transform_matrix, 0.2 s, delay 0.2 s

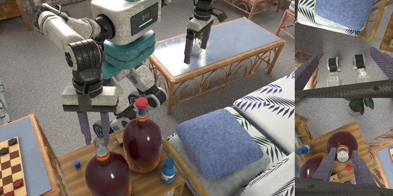R 459 -602 983, 11 -14 -99, -80 -61 0, 40. L 440 -21 950, 0 0 -100, 0 -100 0, 128. Base. Camera 801 -813 1539, -43 55 -72, 78 62 1
right matrix: 0.596 -0.796 0.106 0.459 -0.784 -0.606 -0.135 -0.602 0.172 -0.002 -0.985 0.983; gripper: 0.040
left matrix: 1.000 0.001 0.000 0.440 0.001 -1.000 0.000 -0.021 0.000 0.000 -1.000 0.950; gripper: 0.128
base: 0.000 0.000 0.000

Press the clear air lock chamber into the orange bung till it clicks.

right matrix: 0.596 -0.796 0.106 0.459 -0.784 -0.605 -0.136 -0.602 0.173 -0.002 -0.985 0.980; gripper: 0.022
